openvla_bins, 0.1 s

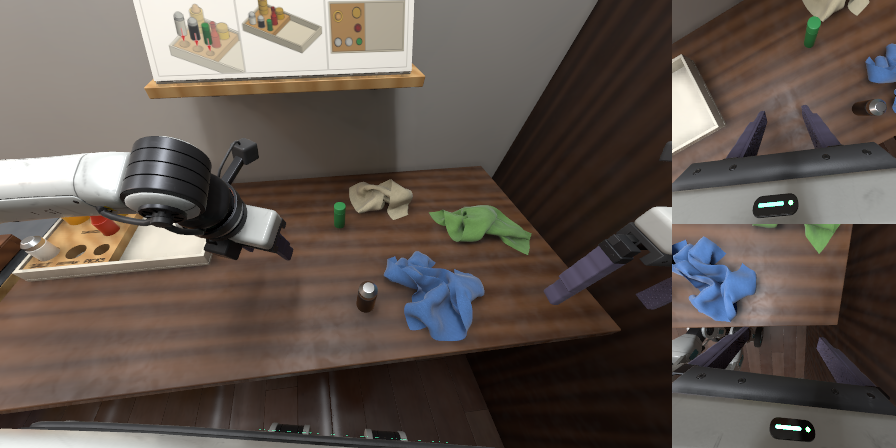R 401 108 364, 1 66 75, 100 3 -4, 128. L -128 47 463, 9 33 94, 97 19 -16, 66. Base. Head 3 49. Camera 1303, 0 -66 -75

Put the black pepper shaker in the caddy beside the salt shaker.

128 128 128 128 128 128 255 144 131 125 128 134 135 131 128 128 128 128 128
